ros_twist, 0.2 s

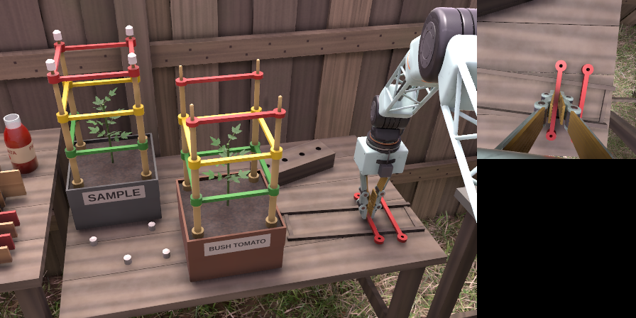R 266 -954 34, 0 0 -100, -90 -43 0, 10. Base. Camera 289 210 1000, 26 -77 -58, -95 -33 1

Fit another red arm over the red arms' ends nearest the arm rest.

twist: {linear: {x: 0.000, y: 0.000, z: 0.064}, angular: {x: 0.00, y: 0.00, z: 0.00}}
gripper: {position: 0.000}
cmd_vel: {linear: {x: 0.000, y: 0.000}, angular: {z: 0.00}}
